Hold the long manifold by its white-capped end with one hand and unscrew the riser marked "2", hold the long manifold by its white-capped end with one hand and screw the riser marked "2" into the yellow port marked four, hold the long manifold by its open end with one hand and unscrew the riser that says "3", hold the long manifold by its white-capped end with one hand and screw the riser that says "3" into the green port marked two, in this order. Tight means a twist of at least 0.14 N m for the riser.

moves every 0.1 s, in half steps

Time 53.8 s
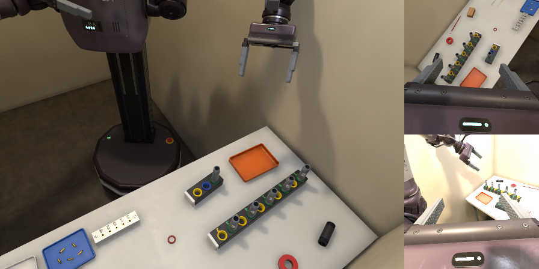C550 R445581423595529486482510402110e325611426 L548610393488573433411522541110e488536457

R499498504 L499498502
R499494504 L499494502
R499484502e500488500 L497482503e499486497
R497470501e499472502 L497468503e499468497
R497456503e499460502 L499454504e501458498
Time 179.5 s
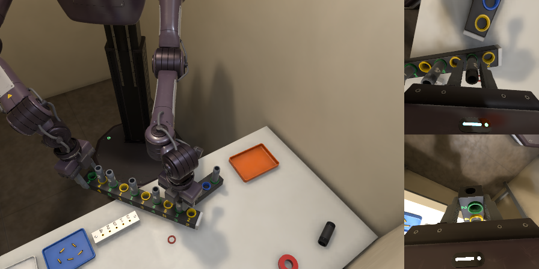C550 R427698365523597492534500594045e357612419 L498686342500600500576500435030e485628429

L501498504500616500500
L499496504500616500500
L499496502497616501500
L499498502499616502500
L499498502499618502500
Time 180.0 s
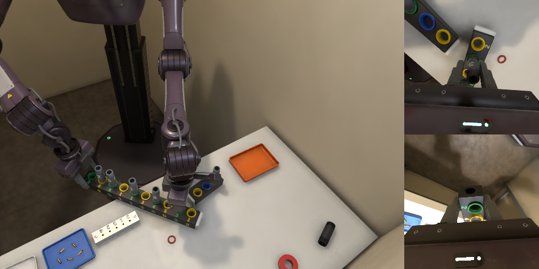C550 R427698365523597492534500594045e357612419 L498686342500600500475500403030e488632433

L497498503499610502470
L499498504498568499500
hold
L499498502500502500500
hold
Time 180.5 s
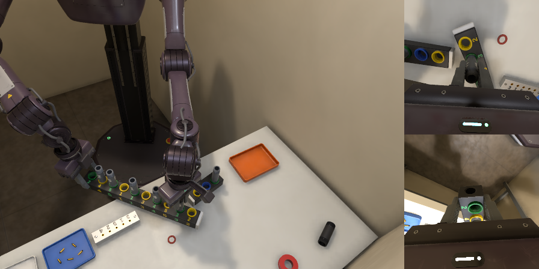C550 R427698365523597492533500594045e357612419 L498686342500600500430500429020e489632433

L499498504
L499498504500490500500
L499498504500450500500
L499498504500406500500
L499498504500386500500
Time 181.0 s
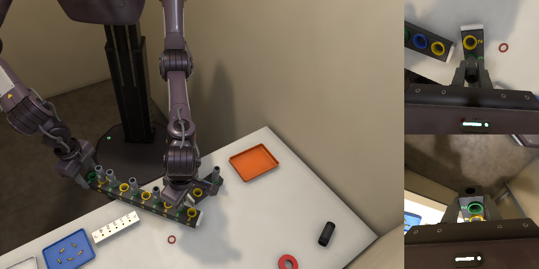C550 R427698365523597492533500594045e357612419 L498686342500600500461500408020e489632433

L499498504500382500500e487484483
L499498504500382500500
L499498504500384500500
L499498504500384500500
L499498504500384500500
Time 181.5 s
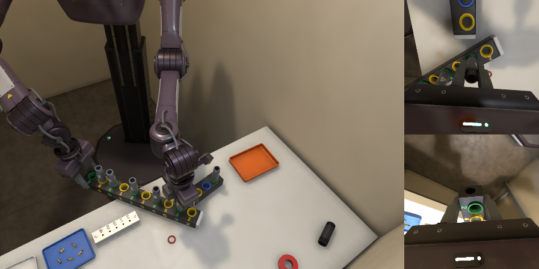C550 R427698365523597492533500594045e357612419 L498686342500600500566500424020e485629430

L499498504500384500500
L499498504500382500500e477460467
L499498504500382500500
L499498504500384500500
L499498504500384500500
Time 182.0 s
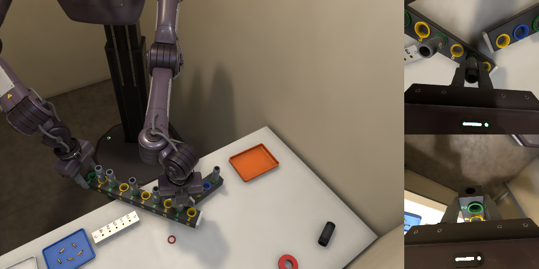C550 R427698365523597492533500594045e357612419 L498686342500600500599500515020e481620423

L499498504500382500500
L499498504500382500500
L498498506500384500500
L498498506500384500500
L498498506500382500500
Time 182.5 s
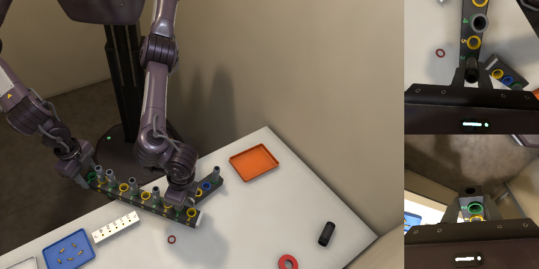C550 R427698365523597492533500594045e357612419 L498686342500600500519500598020e478611418

L498498506500382500500
L499498504500382500500
L499498504500384500500
L499498504500392500510
L498498506500432500500
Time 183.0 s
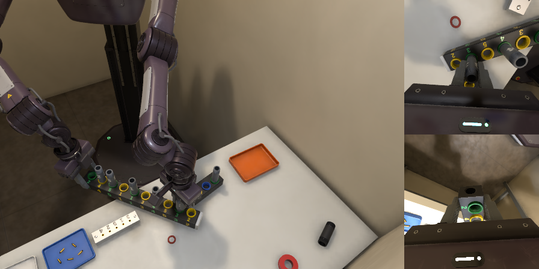C550 R427698365523597492534500594045e357612419 L498686341500600500422500562020e479606415

L498498506500476500500
hold
hold
hold
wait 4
L502496507
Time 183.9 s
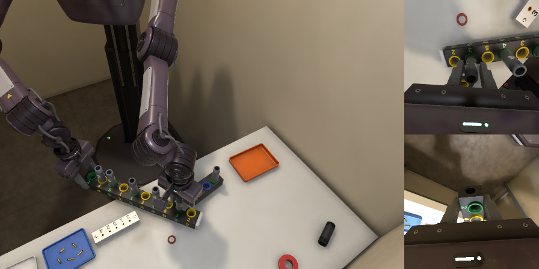C550 R427698365523597492534500594045e357612419 L498686341500600500416500554030e478606415

hold
L500498506
hold
hold
L500496506500548500500
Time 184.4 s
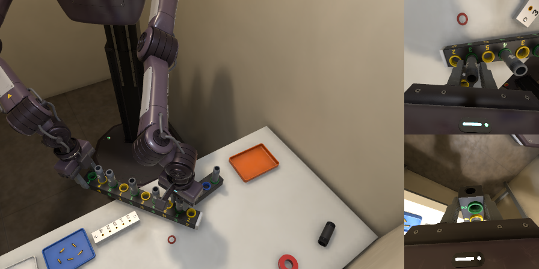C550 R427698365523597492534500594045e357612419 L498686341500600500416500554030e479606415

L500496506500598500500
L500498506500616500500
L499498504498618499500
L501498504498620499500
L498498506500618500500
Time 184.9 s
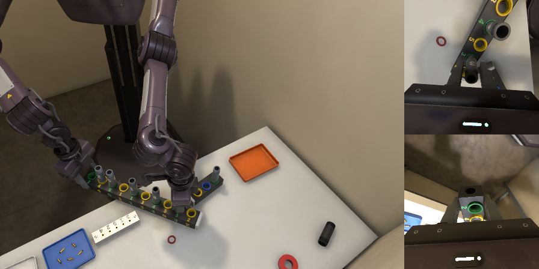C550 R427698365523597492534500594045e357612419 L498686341500600500503500600030e478610417

L500496506500618500500e507522511
L500496506500618500500
L500498506500618500500
L501498504500616500500
L501498504500616500500
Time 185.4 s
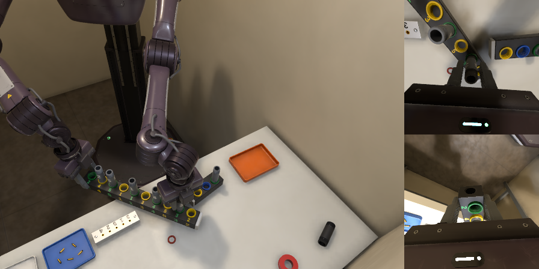C550 R427698365523597492534500594045e357612419 L498686341500600500591500541030e480618421

L501498504500618500500
L501498504498618499500
L501496504498616499500
L501496504500616500500
L499498504500616500500
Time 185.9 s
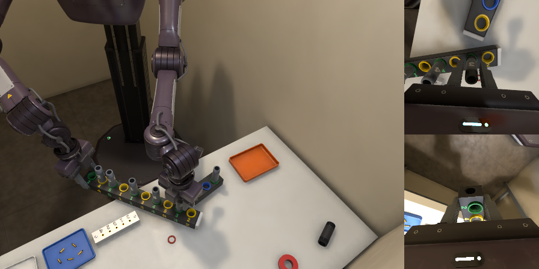C550 R427698365523597492534500594045e357612419 L498686342500600500576500435030e485627428

L499498504499616502500
L499498504499616502500
L501498503498618499500
L501498503498618499500
L499498502499616502500
